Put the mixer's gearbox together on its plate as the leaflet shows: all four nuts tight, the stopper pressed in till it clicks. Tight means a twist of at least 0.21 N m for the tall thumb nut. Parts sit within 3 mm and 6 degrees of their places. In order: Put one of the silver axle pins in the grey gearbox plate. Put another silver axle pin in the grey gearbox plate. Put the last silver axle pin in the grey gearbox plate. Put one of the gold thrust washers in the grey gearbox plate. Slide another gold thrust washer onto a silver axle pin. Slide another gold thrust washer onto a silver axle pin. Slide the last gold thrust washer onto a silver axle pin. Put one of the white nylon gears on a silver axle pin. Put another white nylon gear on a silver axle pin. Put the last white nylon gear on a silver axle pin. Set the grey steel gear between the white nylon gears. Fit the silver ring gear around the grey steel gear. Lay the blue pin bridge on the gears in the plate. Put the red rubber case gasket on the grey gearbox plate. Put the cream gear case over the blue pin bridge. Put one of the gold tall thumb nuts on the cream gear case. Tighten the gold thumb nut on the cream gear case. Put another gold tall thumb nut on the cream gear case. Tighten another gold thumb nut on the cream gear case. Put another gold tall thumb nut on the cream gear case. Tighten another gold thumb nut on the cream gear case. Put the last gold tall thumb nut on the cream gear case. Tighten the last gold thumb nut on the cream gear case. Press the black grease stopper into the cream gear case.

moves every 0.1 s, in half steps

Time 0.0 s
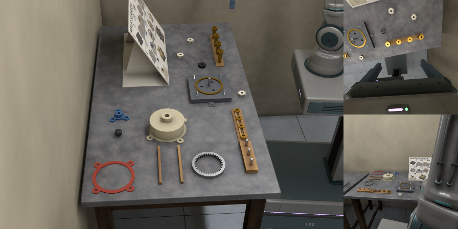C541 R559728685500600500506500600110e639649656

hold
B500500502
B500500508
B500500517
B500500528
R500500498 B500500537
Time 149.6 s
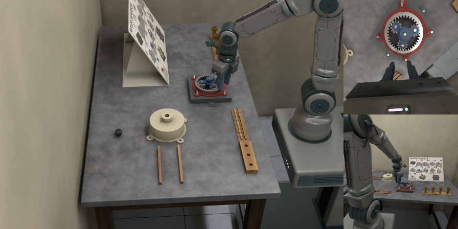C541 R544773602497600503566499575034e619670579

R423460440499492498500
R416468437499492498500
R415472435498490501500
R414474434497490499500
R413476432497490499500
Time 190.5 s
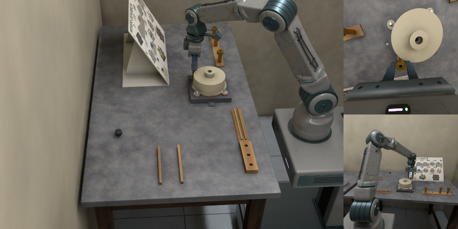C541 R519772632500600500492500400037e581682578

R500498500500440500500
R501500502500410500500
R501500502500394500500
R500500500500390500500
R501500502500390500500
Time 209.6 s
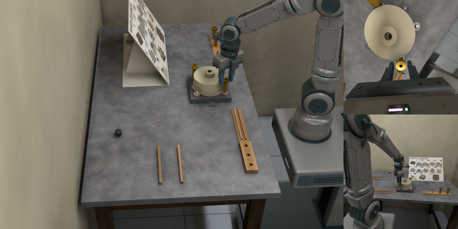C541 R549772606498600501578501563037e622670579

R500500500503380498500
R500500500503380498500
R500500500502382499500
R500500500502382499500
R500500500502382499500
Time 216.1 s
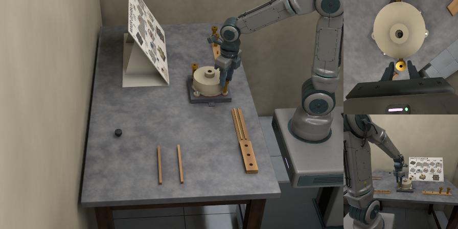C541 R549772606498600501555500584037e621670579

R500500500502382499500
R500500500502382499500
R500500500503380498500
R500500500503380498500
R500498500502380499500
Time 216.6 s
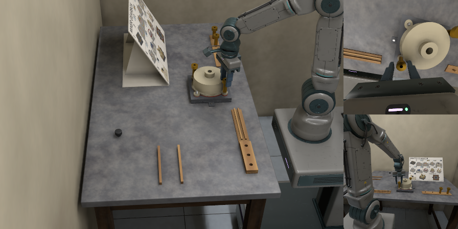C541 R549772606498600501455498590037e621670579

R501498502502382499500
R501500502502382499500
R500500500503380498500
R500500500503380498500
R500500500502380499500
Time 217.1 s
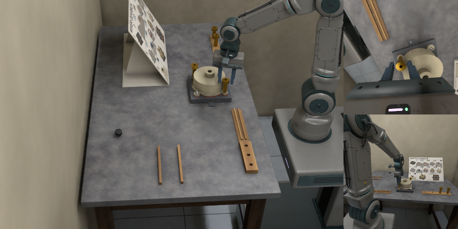C541 R549772606498600501400498507037e621670579

R500500500502380499500
R500500500502380499500
R500500500502388499500
R500500500502428499500
R500500500502470499500
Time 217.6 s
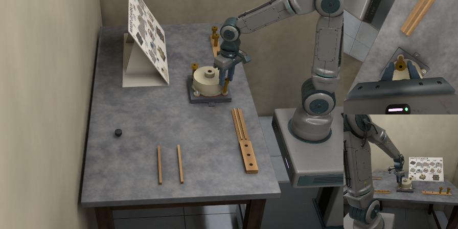C541 R549772606498600501428500430037e621670579

hold
R500500500
hold
R500500500498506501464
R500500500498514501500
R500500500498542501500
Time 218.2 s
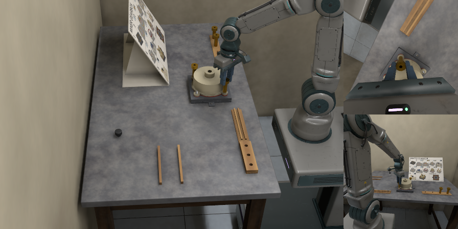C541 R549772606498600501426499433026e621670579

R497500499498580501500
R500500500498608501500
R500500500498618501500
R500500500497620502500
R500500500498620504500
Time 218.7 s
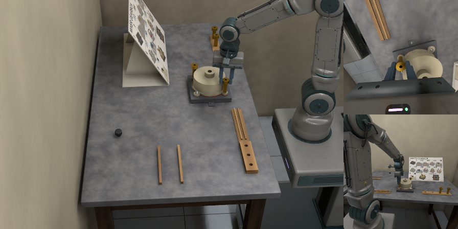C541 R549772606499600501401499513026e621670579

R500500500498620504500
R500500500499618503500
R500500500499620503500
R502500499499620503500
R502500499498620504500
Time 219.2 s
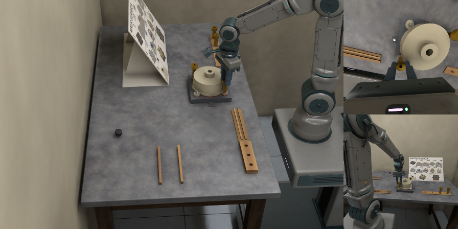C541 R549772606499600501471499596026e621670579

R502500499498618504500
R502500499497620502500
R502500499498620501500
R501500497497620502500
R501500497497618502500
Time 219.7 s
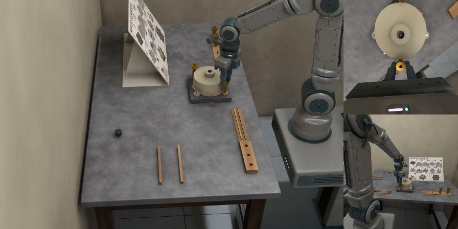C541 R549772607499600501560500580026e621670579

R501500497497602502500
R501500497497574502500
R501500497498550504500
R501500497499540503500
R501500497499540503500
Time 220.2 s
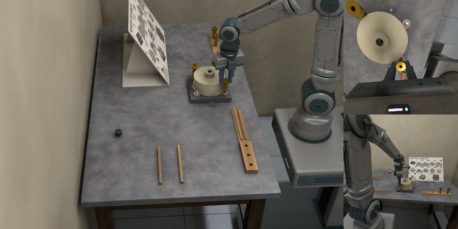C541 R549772607499600502597500526026e621670579

R501500497498540501500
R501500497498556504500
R500500496498584504500
R500500496498608504500
R500500496498618504500
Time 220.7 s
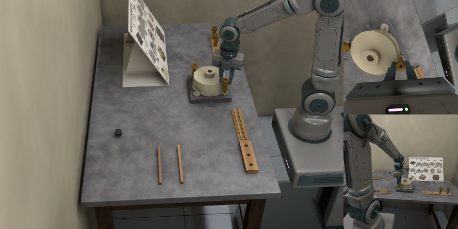C541 R549772607500600502591501459026e621670579

R498500497498620504500
R498500497498620504500
R498500497498620505500
R498500497498620505500
R498500497498594504500
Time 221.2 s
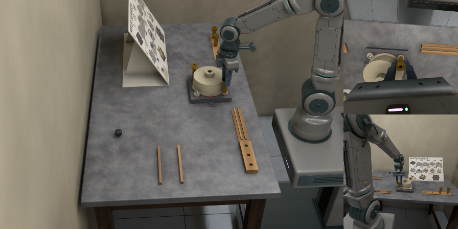C541 R549772606499600501511501401026e621670579

R499500498499550503500
hold
hold
hold
R499500498501490502511
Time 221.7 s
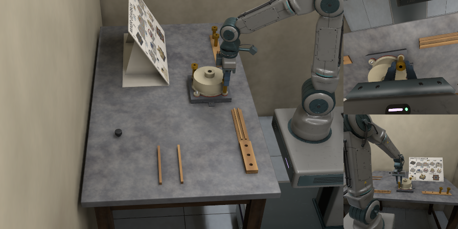C541 R549772606499600501499501400028e621670579

R499500498501474502500
R499500498500438500500
R498500501500404500500
R498500501502384499500
R500500500502380499500
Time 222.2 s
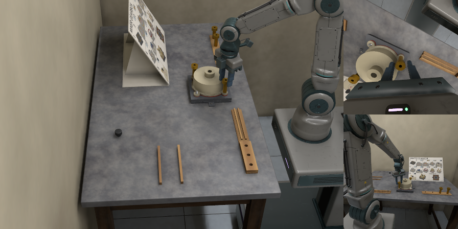C541 R549772606498600501555502417037e621670579

R500500500502380499500
R500500500502382499500
R500500500502382499500
R500500500502380499500
R500500500502380499500
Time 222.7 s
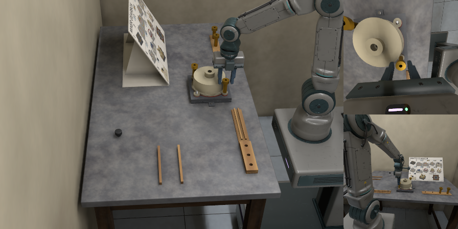C541 R549773606498600501599502516037e621670579

R500500500503380498500
R500500500503380498500
R500500500502380499500
R500500500502382499500
R500498500502382499500
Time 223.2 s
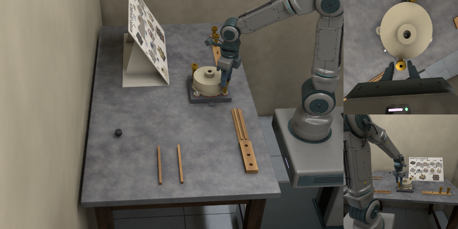C541 R549773606498600501537500593037e621670579

R500500500503380498500
R500500500503380498500
R500500500502380499500
R500500500501382497500
R500500500502382499500
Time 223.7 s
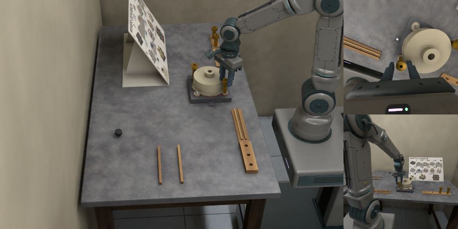C541 R549772606499600500438499579037e621670579

R500500500503380498500
R500498500502380499500
R500500500502380499500
R500500500502382499500
R501500502502380499500
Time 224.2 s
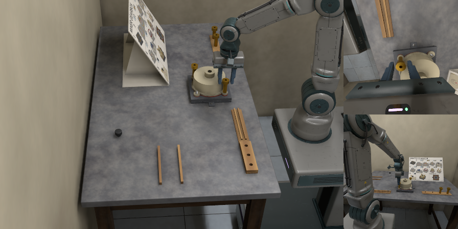C541 R549772606499600501401499486037e621670579

R500500500502380499500
R500500500502388499500
R500500500502428499500
R500500500500470500500
hold
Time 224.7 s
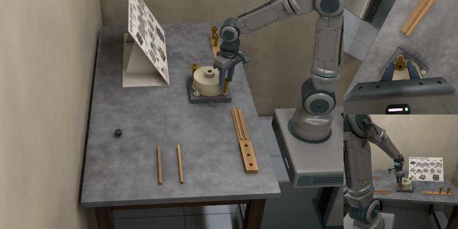C541 R549772606499600501429499430037e621670579

hold
R500500500500510500464
R500500500500526500500
R500500500500562500500
R498500501499596503500
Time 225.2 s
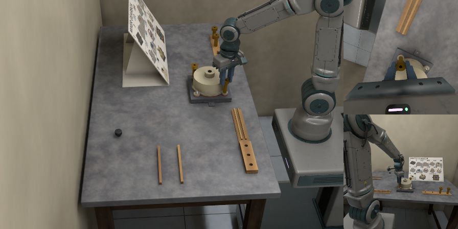C541 R549772606499600501412500453026e621670579

R498500501499614503500
R500500500499618503500
R500500500498620504500
R500500500498620504500
R500500500498620504500
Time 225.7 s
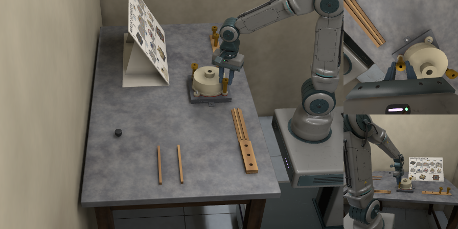C541 R549773606499600501414499552026e621670579

R500500500498620504500
R500500500498620504500
R502500499499620503500
R502500499498620501500
R502500499497618502500
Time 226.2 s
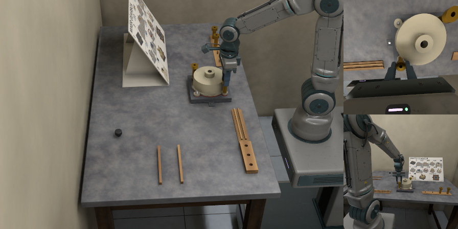C541 R548773606499600501491499600026e621670579

R502500499497618502500
R501500497497620502500
R501500497497620502500
R501500497497620502500
R501500497497618502500
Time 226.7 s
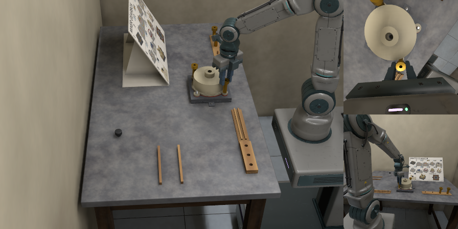C541 R549773607499600502587500549026e621670579

R501500497498614504500
R501500497498588504500
R500500496498560504500
R500500496498544504500
R500500496498540504500
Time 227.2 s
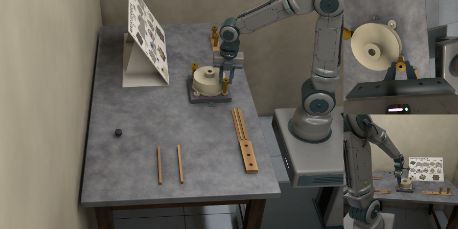C541 R549773607499600501599501488026e621670579

R500500496499538503500
R500500496499544503500
R500500496498570504500
R500500496498598504500
R498500497498614504500
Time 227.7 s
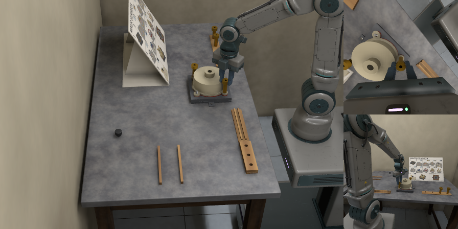C541 R549773607499600501574501433026e621670579

R498500497498618504500
R498500497498620504500
R498500497498612504500
R499500498499574503500
hold
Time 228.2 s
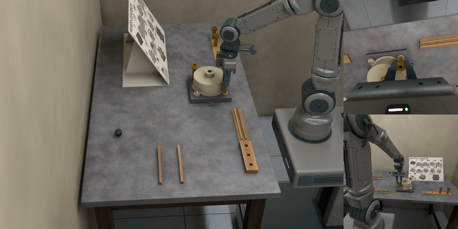C541 R549773606499600501499501400026e621670579

hold
hold
R499500498501490502511
R499500498501474502500
R499500498500438500500
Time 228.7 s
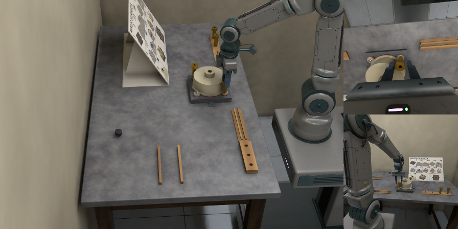C541 R549773606499600501511501401037e621670579

R498498501502404499500
R498500501502386499500
R500500500502382499500
R500500500502380499500
R500500500502380499500
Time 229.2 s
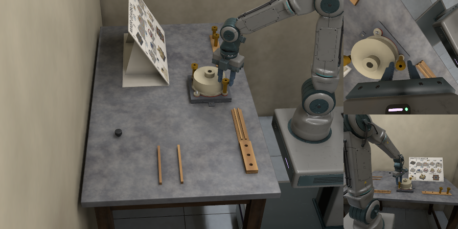C541 R549773606498600501589502455037e621670579

R500500500502380499500
R500500500502382499500
R500500500502382499500
R500500500502380499500
R500500500503380498500
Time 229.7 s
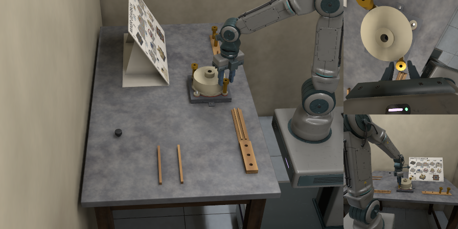C541 R549773606498600501584501554037e621670579

R500500500503380498500
R500500500503380498500
R500500500501380497500
R500500500501382497500
R500500500502382499500
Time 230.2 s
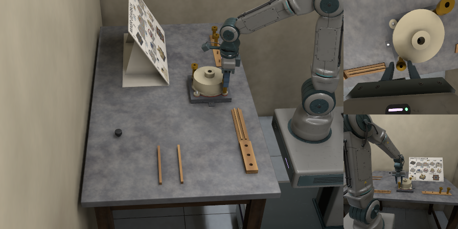C541 R549773606499600500496500600037e621670579

R500500500502380499500
R500500500502380499500
R500500500502382499500
R501500502502382499500
R500498500502380499500
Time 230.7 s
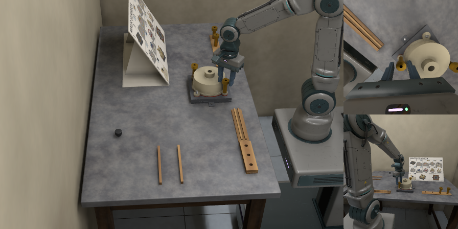C541 R549773606499600500412499547037e621670579

R500500500502380499500
R500500500503380501500
R500500500503380501500
R500500500502380499500
R500500500503388498500
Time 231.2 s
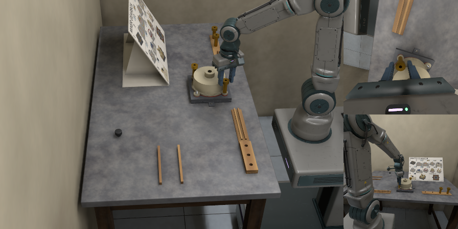C541 R549773606499600501415499447037e621670579

R500500500502428499500
R500500500500470500500
hold
hold
hold
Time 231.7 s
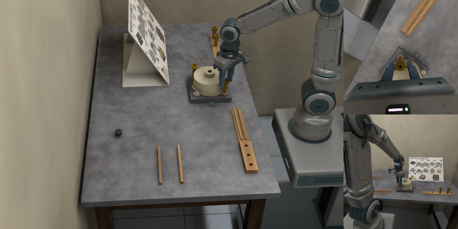C541 R549773606499600501429499430037e621670579

R500498500500510500464
R500500500500526500500
R499500498500558500500
R499500498498590501500
R499500498498608501500
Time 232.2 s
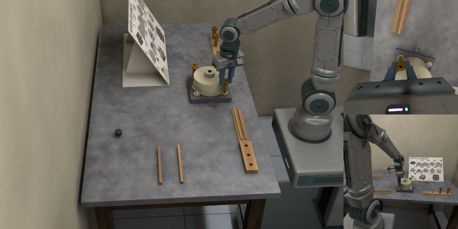C541 R549773606499600501405500469026e621670579

R500500500499614503500
R500500500498614504500
R500500500498612504500
R500500500498612504500
R500500500499612503500
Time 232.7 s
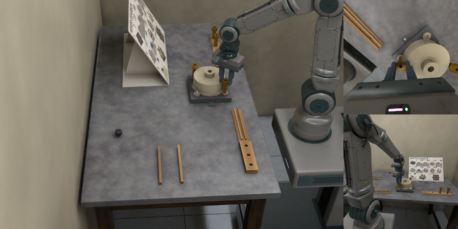C541 R549773606499600501422499562026e620670579

R500500500499614503500
R500500500499614503500
R501500497498612504500
R501500497498612504500
R501500497499612503500
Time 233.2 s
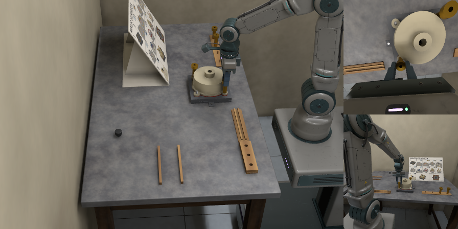C541 R549773606499600501508499600026e621670579

R501500497498614501500
R501500497497614502500
R501500497498612504500
R501500497498612504500
R501500497497612502500
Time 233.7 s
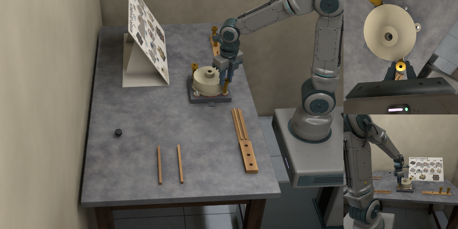C541 R549773606499600502588500548026e621670579

R501500497497612502500
R501500497498612504500
R501500497498614504500
R501500497498610504500
R499500498498586504500
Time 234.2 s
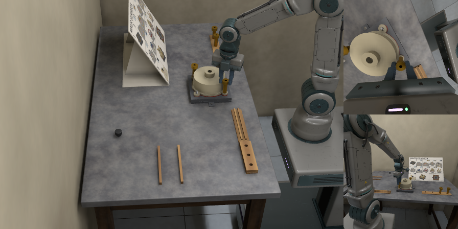C541 R549773606500600501593501464026e620670579

R499500498498562504500
R499498498499548503500
R499498498499546503500
R499500498499544503500
R499500498499546503500
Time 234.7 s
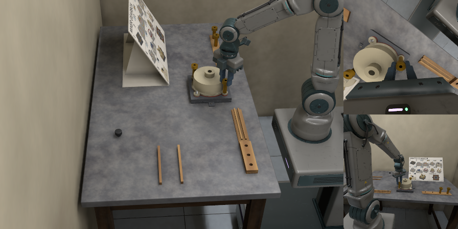C541 R549773606500600501567501426026e620670579

R499500498499546503500
R499500498499542503500
R499500498499528503500
hold
hold
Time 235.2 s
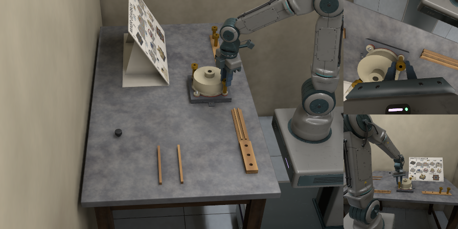C541 R549773606499600501545501411026e620670579

hold
R499500498501502502519
hold
hold
hold
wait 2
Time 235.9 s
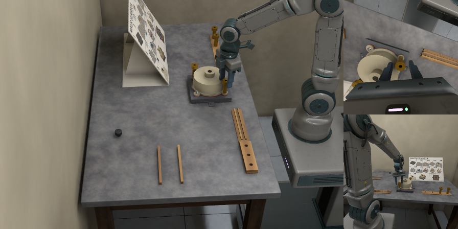C541 R549773606498600501544502410045e621670579

R500476500
R500452504
R500444521500492500500
R501452546499482498500
R499464579499468498500
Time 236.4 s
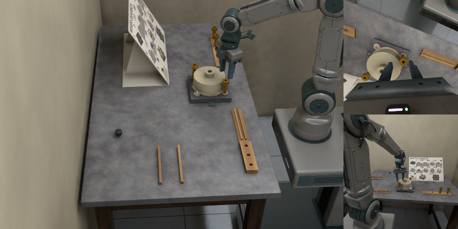C541 R549763610498600501549502413045e624669579

R498474602500458500500
R497486617500452500500
R497494621500452500500
R497500621502450499500
R499502620502450499500e443516550
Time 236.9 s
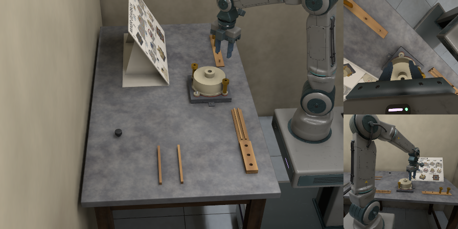C541 R548760638498600500579501439045e612671585

R499502620502450499500
R500500622500452500500
R498500618500450500500
R498500618502450499500
R498502618502450499500
